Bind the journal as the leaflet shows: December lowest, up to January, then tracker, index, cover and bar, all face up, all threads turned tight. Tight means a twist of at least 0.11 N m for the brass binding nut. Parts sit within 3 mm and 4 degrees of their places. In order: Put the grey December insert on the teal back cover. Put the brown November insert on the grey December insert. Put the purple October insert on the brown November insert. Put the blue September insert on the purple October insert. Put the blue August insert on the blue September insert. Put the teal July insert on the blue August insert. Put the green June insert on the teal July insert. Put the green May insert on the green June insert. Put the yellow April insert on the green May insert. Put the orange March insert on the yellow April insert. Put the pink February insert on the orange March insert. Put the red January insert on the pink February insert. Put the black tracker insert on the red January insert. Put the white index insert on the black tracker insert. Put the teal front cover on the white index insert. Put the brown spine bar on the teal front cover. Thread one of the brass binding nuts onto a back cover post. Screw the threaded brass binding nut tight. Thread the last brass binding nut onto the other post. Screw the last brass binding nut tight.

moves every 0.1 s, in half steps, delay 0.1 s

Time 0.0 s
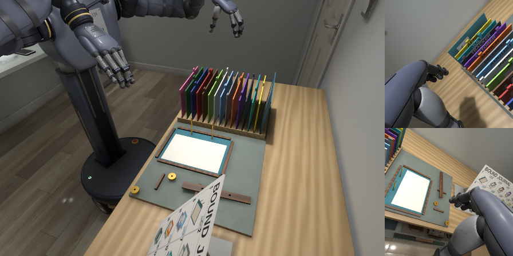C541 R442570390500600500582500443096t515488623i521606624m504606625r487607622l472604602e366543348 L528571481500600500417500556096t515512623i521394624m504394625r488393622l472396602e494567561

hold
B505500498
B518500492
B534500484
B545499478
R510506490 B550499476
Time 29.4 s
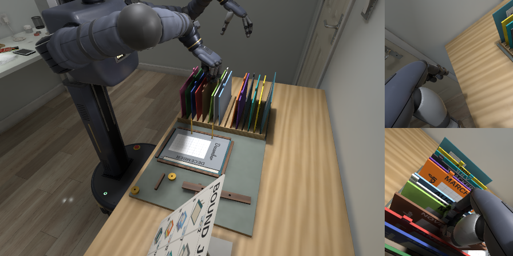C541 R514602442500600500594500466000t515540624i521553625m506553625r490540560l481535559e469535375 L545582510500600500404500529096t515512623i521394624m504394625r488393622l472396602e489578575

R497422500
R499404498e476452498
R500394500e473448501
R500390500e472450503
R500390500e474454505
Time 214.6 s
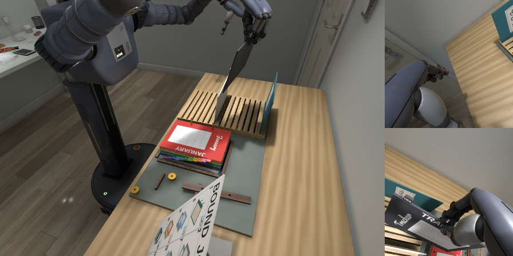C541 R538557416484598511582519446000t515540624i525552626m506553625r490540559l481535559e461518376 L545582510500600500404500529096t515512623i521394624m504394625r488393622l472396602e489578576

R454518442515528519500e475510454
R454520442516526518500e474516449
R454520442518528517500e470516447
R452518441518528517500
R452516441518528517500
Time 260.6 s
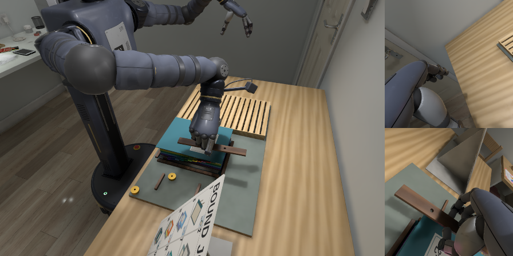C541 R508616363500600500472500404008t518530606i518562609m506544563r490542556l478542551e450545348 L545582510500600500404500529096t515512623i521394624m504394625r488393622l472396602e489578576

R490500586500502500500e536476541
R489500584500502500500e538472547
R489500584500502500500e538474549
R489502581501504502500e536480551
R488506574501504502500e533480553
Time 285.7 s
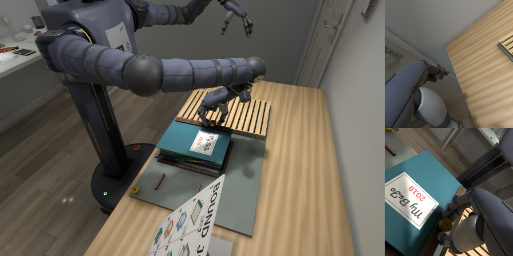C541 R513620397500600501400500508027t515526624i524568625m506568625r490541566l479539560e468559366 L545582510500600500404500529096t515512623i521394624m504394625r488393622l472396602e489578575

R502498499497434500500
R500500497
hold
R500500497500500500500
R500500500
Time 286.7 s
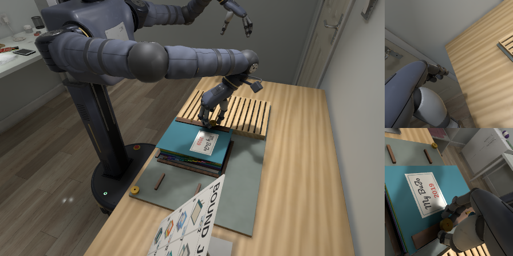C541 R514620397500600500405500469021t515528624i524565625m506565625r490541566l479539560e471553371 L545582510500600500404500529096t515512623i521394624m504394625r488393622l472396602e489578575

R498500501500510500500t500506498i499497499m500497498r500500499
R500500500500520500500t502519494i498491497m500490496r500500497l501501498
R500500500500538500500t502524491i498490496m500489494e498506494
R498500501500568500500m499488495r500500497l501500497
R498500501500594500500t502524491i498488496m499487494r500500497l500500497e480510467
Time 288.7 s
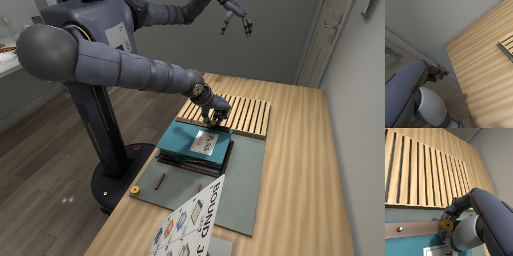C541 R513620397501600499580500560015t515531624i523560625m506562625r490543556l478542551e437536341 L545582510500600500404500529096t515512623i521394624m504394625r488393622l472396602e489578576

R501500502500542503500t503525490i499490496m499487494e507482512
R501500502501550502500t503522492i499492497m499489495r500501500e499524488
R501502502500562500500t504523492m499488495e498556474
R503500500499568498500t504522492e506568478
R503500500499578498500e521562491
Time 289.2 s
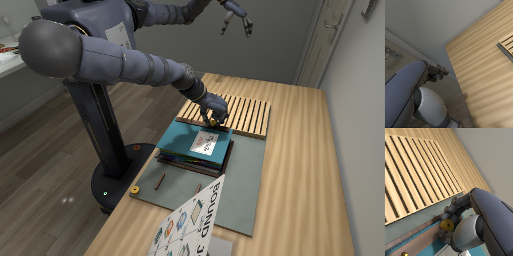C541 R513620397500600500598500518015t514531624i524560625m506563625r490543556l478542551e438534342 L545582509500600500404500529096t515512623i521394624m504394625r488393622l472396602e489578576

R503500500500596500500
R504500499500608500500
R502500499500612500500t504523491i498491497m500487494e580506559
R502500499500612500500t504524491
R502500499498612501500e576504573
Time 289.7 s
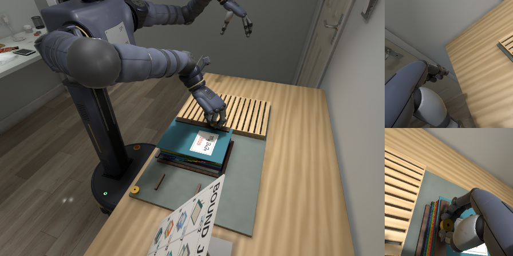C541 R513620397501600501574500433015t515531624i524561625m506563625r490543556l478542551e451543349 L545582510500600500404500529096t515512623i521394624m504394625r488393622l472396602e489578575

R502500499498612501500e567506572
R502500499498614501500
R500500500500614503500e547512562
R499502498501612502500e538486564
R500500500501586502500e526474553
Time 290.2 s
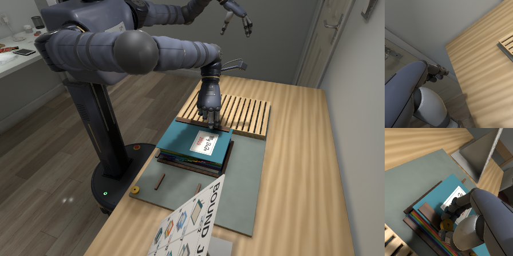C541 R514620397501600500481500402015t515531624i523561625m506562625r490543556l478542551e467546366 L545582510500600500404500529096t515512623i521394624m504394625r488393622l472396602e489578576

R498500501500544503500
hold
hold
R500500500t502517494i499493498m500490496
Rt501509498i500497499m500495498
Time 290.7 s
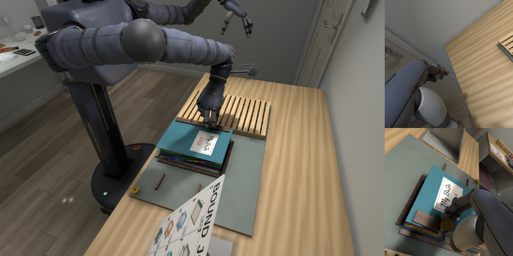C541 R514620397500600499454499411015t515531624i523561625m506563625r490543556l478542551e470542373 L545582510500600500404500529096t515512623i521394624m504394625r488393622l472396602e489578575

R500500500500498500500t500501500i500499500m500499500
R500500500502488499500t500499500i500501500m500501500
R500500500502472499500t500498500i499503500m500502500
R500500500500448500500t500497500i500504500m500504500
R500500500498418501500i500503500e477470477
R498500501498396501500t500498500
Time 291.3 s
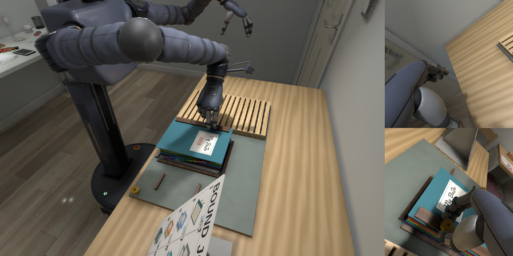C541 R514620397501600500474500403022t515528624i523564625m506566625r490543556l478542551e468541370 L545582510500600500404500529096t515512623i521394624m504394625r488393622l472396602e489578575

R497498502500390500500
R497500500500390500500i500501500r500498503l500500503e446478438
R499500498500390500500r500499503l500499503
R498500501501390502500i500501500r500498506l501498506e428510422
R498500501500390500500i500501500r500499504l500499504
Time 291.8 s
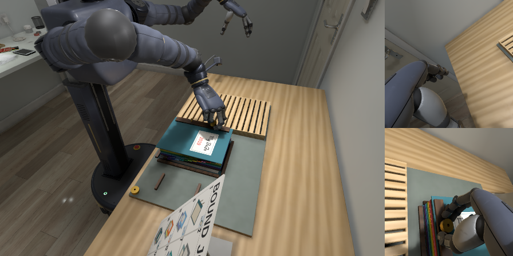C541 R514620397500600500559499419026t515526624i524566625m506568626r490542558l478541552e456534357 L545582510500600500404500529096t515512623i521394624m504394625r488393622l472396602e489578576

R499498498500394500500l500500503
R499498498500402500500r500500502l500500502
R499500498500412500500r500500502e452492474
R502500499502428499500r500500502
R503498498503444500500r500500502l500500501
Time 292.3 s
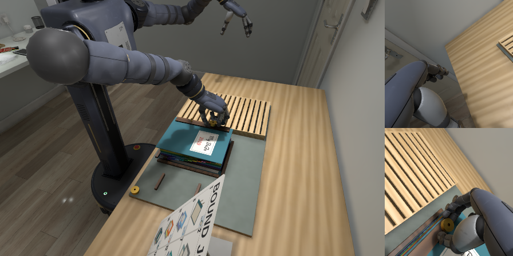C541 R513620397500600499599500511026t515526624i524567625m506568626r490541563l478540558e439537342 L545582510500600500404500529096t515512623i521394624m504394625r488393622l472396602e489578576

R502500499501450502500
R502500499500452500500e495508494
R502500499499450498500r500499501l501499501e487546477
R500500497500448500500e489572473
R499500498500446500500
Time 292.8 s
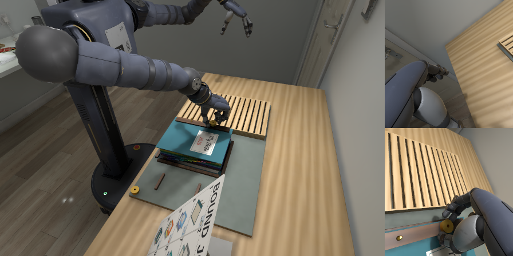C541 R513620397500600499583500556026t515526624i524567625m506568626r490541566l478540559e436538340 L545582510500600500404500529096t515512623i521394624m504394625r488393622l472396602e489578576

R499500498500446500500
R500500500500436500500
R500500500500422500500
R500502500500410500500
R500502500500398500500e565530539
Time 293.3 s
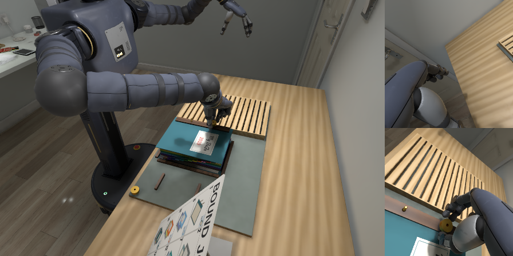C541 R513620397500600499539501592026t515526624i524567625m506568626r490540566l479539560e439553339 L545582510500600500404500529096t515512623i521394624m504394625r488393622l472396602e489578576

R500500500500392500500
R500500500500390500500e578510563
R500500500498388501500
R500500500497388500500e572498576
R500500500497388500500
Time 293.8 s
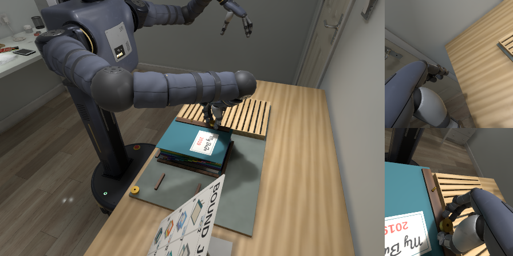C541 R513620397500600501445500583026t515526624i524567625m506568626r490540566l479539560e458559353 L545582510500600500404500529096t515512623i521394624m504394625r488393622l472396602e489578576

R500500497497388500500e553490570
R500500497497388500500
R502500496494388499500e528482547
R502498499494400499500e519460538
R502498499497440500500
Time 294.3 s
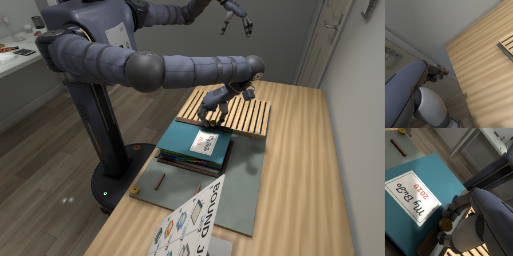C541 R513620397500600501400500495026t515526624i524567625m506568626r490540566l479539560e470557369 L545582510500600500404500529096t515512623i521394624m504394625r488393622l472396602e489578575

R500498497497478500500
hold
hold
hold
Rm500499500
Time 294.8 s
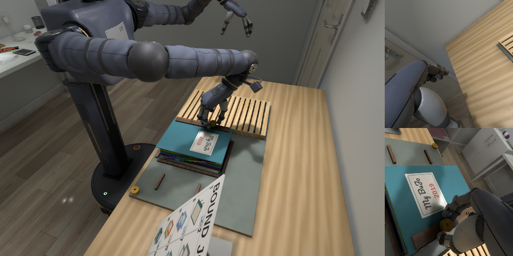C541 R513620396500600499405500468026t515526624i524567625m506568626r490540566l479539560e471553371 L545582510500600500404500529096t515512623i521394624m504394625r488393622l472396602e489578576

R500500500502502499500t500505500i500495500m500494500
R502500499502504499500
R502500499500506500500i500495500m500494500
R500500500500508500500t499500500i500499500m500498499
R500500500500520500500t501513496i499494498m500492496r500500499l500500498
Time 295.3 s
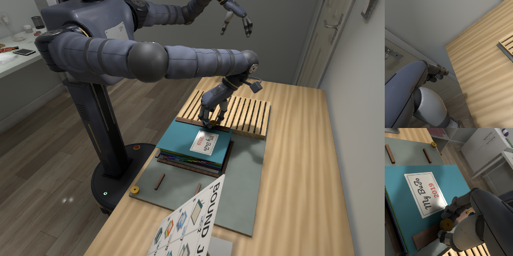C541 R514620396500600500404500471019t515529624i524563625m506564626r490540566l479539560e471553371 L545582510500600500404500529096t515512623i521394624m504394625r488393622l472396602e489578576

R500500500500538500500t503526490i498488496m499486493r500500497l500500497e494502492
R500500500502568499500t504533485i497484494m499482491l501500497
R500500500502596499500t503525490i498489496m499486494r500500497l501501497e481512465
R498498501502608499500t502522492i498490496m500487494r500500497
R498498501500610500500t501521492r500500497l500500498e456504438
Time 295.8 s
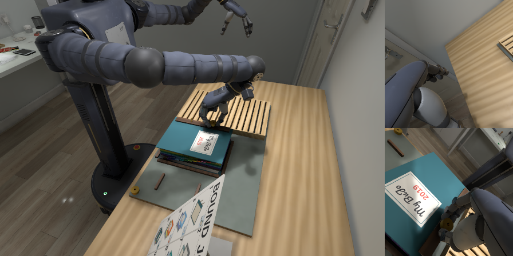C541 R514620396501600500402501520015t516532623i523562625m506563625r490540563l479539557e469555367 L545582510500600500404500529096t515512623i521394624m504394625r488393622l472396602e489578576

R498500501501610502500r500500497l500500498
R498500501502610499500t501520493i499491497m499488495r500500497l500500498e433494425
R500498503502610499500l500501498
R501498502502610499500t501519493r500501498l500501498e426484436
R501500502502610499500i498492497
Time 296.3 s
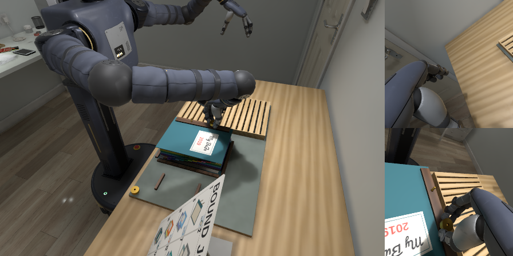C541 R513620396500600499466501594015t516531624i524561625m506563625r491540559l479540553e454555349 L545582510500600500404500529096t515512623i521394624m504394625r488393622l472396602e489578576

R501500502502608499500m500489495l500501499e428468454
R501498502502596499500t501521493r499501499l500501499
R503498500502584499500t501525490i499489496m499486494
R504500502502574499500t502529488i498487496m499484493r499501499e481436505
R504498502502558499500t502526490i498489497m499486494r500501499
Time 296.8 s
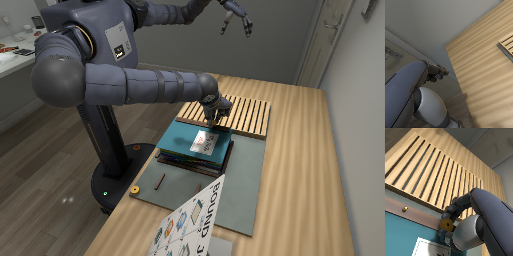C541 R513620397500600499554500584015t516531624i524561624m507563625r490541557l478541551e437546339 L545582510500600500404500529096t515512623i521394624m504394625r488393622l472396602e489578576

R504498502500542500500t501524491i498491497m499487495
R504500502500536500500t502527489i498490496m499486494r500502499
R503500500500536500500t502528489
R503500500500536500500e517440539
R501500502500536503500t501525490i499491497m499488494e509476518
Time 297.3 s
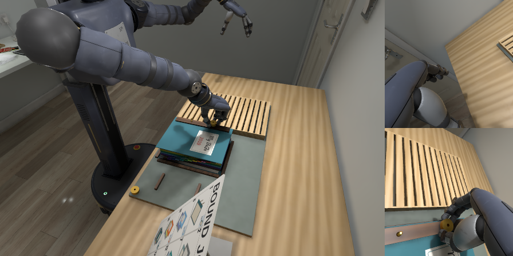C541 R513620397501600500582499557015t516531624i523560625m506562625r490543556l478542551e438528346 L545582510500600500404500529096t515512623i521394624m504394625r488393622l472396602e489578575

R501500502501546502500t501518494i499495498m499491496e495524484
R503500500500558500500t502521493i499494498m499489495e492564463
R504500499499566498500t503523491i499493497m500487494e502578466
R503500498500578500500t503525490i499491497m500486494e520570487
R503500498500596500500t503526490
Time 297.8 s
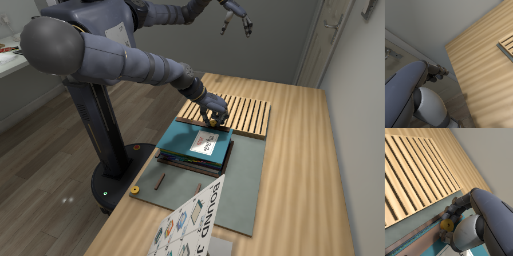C541 R513620397500600500599500511015t514531624i523561624m506563625r490543556l478542551e439535343 L545582509500600500404500529096t515512623i521394624m504394625r488393622l472396602e489578576

R504500499500608500500t503528488i498489496m499485493
R504500499500612500500e580502562
R503500498500612500500
R503500498498612501500e572510568
R502500496498612501500e564504572
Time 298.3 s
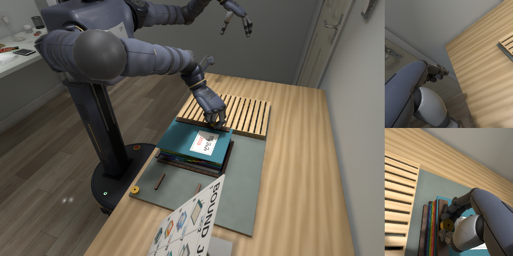C541 R514620397501600501567500425015t515532624i523560624m505562625r490543556l478542551e455541353 L545582510500600500404500529096t515512623i521394624m504394625r488393622l472396602e489578576

R500500497498612501500t503527489i499490496
R500500497501612502500e544520555
R500500497501610502500t503526490i498491497m500486494e536504553
R499500498501586502500e525488546
R500500500501544502500
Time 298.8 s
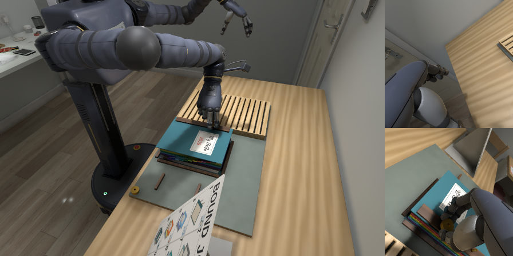C541 R514620397501600500471500404015t515532624i524560624m505563625r490543556l478542551e468544369 L545582510500600500404500529096t515512623i521394624m504394625r488393622l472396602e489578576

hold
Rt501517494i499494498m501489495
R500500500500500500500t501516495m501490496
Ri499495499m500490496
R500500500
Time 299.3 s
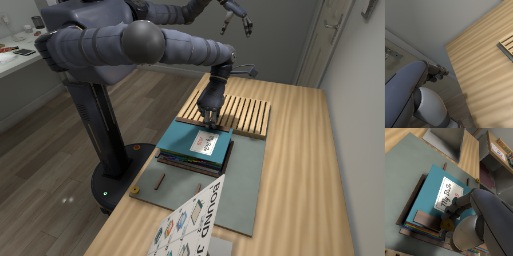C541 R514620397500600500453500412015t515531624i523561625m506563625r490543556l478542551e470543372 L545582510500600500404500529096t515512623i521394624m504394625r488393622l472396602e489578576

Rt500509498i500497499m500495498
R500500500500496500500t500500499i500500499m501500500
R500500500500486500500t500499500i500501500m501501500
R500500500500474500500t500498500i500503500m500503500
R500500500500448500500t500497500i500504500m500504500
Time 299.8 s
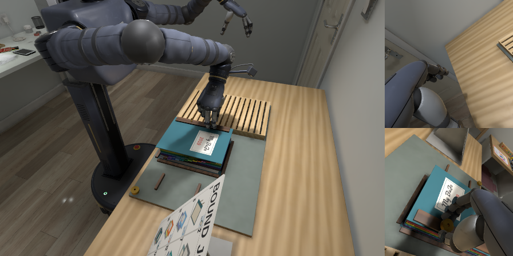C541 R514620397501600500460500409019t515529624i523563625m507565626r490543556l478542551e470543372 L545582510500600500404500529096t515512623i521394624m504394625r488393622l472396602e489578576

R500500500500416500500t500497500e475474471
R497500500500396500500i500501500
R497498500500392500500i500501500r500498504l500500503e455470451
R498498501500392500500r500499503l500499503
R498500501500390500500i500502501r500498507l501498506e438484434
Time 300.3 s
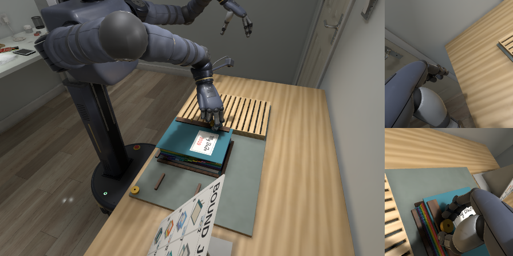C541 R514620397500600500532500405025t515526624i523566625m507568626r490543557l478542552e462537363 L545582510500600500404500529096t515512623i521394624m504394625r488393622l472396602e489578576

R498500501500390500500r500499504
R497500500500390500500r500500504l500500503e419520421
R499500498502394499500r500500502l500500502
R500500497502402499500r500500502
R500498497500410500500e450490470
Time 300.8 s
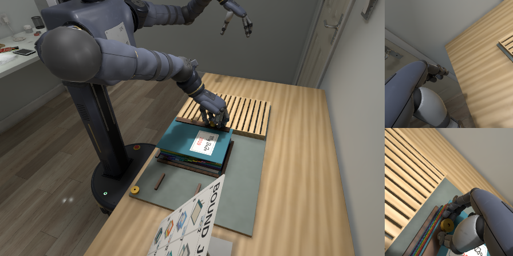C541 R513620397500600500599500486027t515526624i524568626m507568626r490541564l478540558e444538345 L545582510500600500404500529096t515512623i521394624m504394625r488393622l472396602e489578575

R502500499500428500500r500500502l500500501
R502498499502444499500r500499501
R502500499502452499500r500499501
R502500496500452500500e492504493
R502500499500450500500e491540482
